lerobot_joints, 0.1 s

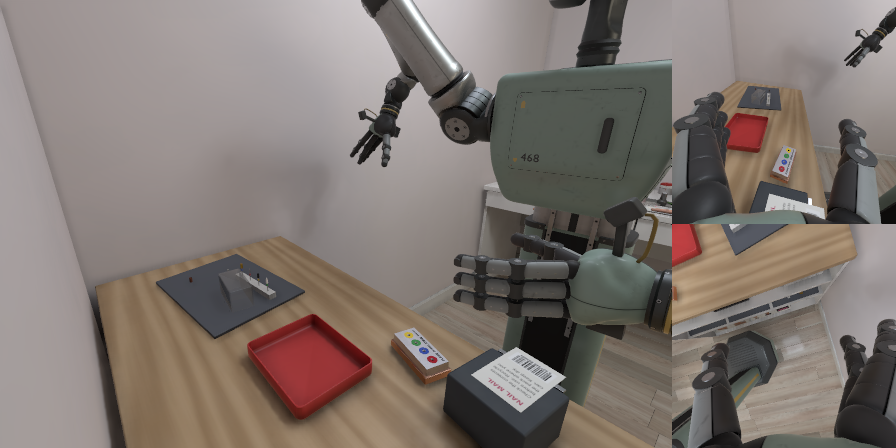R joints 148 24 52 140 79 33 -162, 113 -524 291, 43 -3 -90, -26 -96 -9, 126, tips 0 -76 145, 23 100 131, 0 74 147, -23 100 131. L joints 27 44 -21 112 -57 31 143, 479 49 267, 0 -100 -7, -100 -1 5, 126, tips 0 76 145, 23 -74 147, 0 -74 147, -23 -74 147. Torso joints 692. Base. Camera 884 208 453, -61 -72 -33, -76 65 -1
{"right_j1.pos": 148.2, "right_j2.pos": 24.4, "right_j3.pos": 52.1, "right_j4.pos": 139.5, "right_j5.pos": 79.4, "right_j6.pos": 33.3, "right_j7.pos": -161.5, "right_grip.pos": 100, "right_thumb_x.pos": 0.0, "right_thumb_y.pos": -75.8, "right_thumb_z.pos": 144.9, "right_index_x.pos": 23.0, "right_index_y.pos": 99.7, "right_index_z.pos": 131.5, "right_middle_x.pos": 0.0, "right_middle_y.pos": 73.6, "right_middle_z.pos": 146.7, "right_ring_x.pos": -23.0, "right_ring_y.pos": 99.7, "right_ring_z.pos": 131.5, "left_j1.pos": 27.0, "left_j2.pos": 44.3, "left_j3.pos": -21.1, "left_j4.pos": 112.0, "left_j5.pos": -56.6, "left_j6.pos": 30.8, "left_j7.pos": 143.0, "left_grip.pos": 100, "left_thumb_x.pos": 0.0, "left_thumb_y.pos": 75.8, "left_thumb_z.pos": 144.9, "left_index_x.pos": 23.0, "left_index_y.pos": -74.1, "left_index_z.pos": 146.5, "left_middle_x.pos": 0.0, "left_middle_y.pos": -74.1, "left_middle_z.pos": 146.5, "left_ring_x.pos": -23.0, "left_ring_y.pos": -74.1, "left_ring_z.pos": 146.5, "t1.pos": 691.8, "forward.pos": 0.0, "left.pos": 0.0, "turn_left.pos": 0.0}

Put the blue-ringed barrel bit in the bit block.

{"right_j1.pos": 148.2, "right_j2.pos": 24.4, "right_j3.pos": 52.1, "right_j4.pos": 139.5, "right_j5.pos": 79.4, "right_j6.pos": 33.3, "right_j7.pos": -161.5, "right_grip.pos": 100, "right_thumb_x.pos": 0.0, "right_thumb_y.pos": -75.3, "right_thumb_z.pos": 145.1, "right_index_x.pos": 23.0, "right_index_y.pos": 102.3, "right_index_z.pos": 128.9, "right_middle_x.pos": 0.0, "right_middle_y.pos": 73.6, "right_middle_z.pos": 146.8, "right_ring_x.pos": -23.0, "right_ring_y.pos": 102.3, "right_ring_z.pos": 128.9, "left_j1.pos": 27.0, "left_j2.pos": 44.3, "left_j3.pos": -21.1, "left_j4.pos": 112.0, "left_j5.pos": -56.6, "left_j6.pos": 30.8, "left_j7.pos": 142.9, "left_grip.pos": 100, "left_thumb_x.pos": 0.0, "left_thumb_y.pos": 75.8, "left_thumb_z.pos": 144.9, "left_index_x.pos": 23.0, "left_index_y.pos": -74.1, "left_index_z.pos": 146.5, "left_middle_x.pos": 0.0, "left_middle_y.pos": -74.1, "left_middle_z.pos": 146.5, "left_ring_x.pos": -23.0, "left_ring_y.pos": -74.1, "left_ring_z.pos": 146.5, "t1.pos": 691.8, "forward.pos": 0.0, "left.pos": 0.0, "turn_left.pos": 0.0}
